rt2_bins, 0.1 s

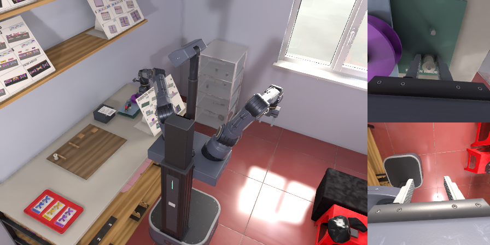R 296 -365 306, 0 0 -100, -1 -100 0, 62. L 473 644 25, 0 0 -100, 100 8 0, 32. Base. Camera -1192 -511 1441, 69 33 -64, 46 -89 4

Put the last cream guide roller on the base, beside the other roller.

0 128 128 128 128 128 128 111 128 128 133 128 128 128 181 128 128 128
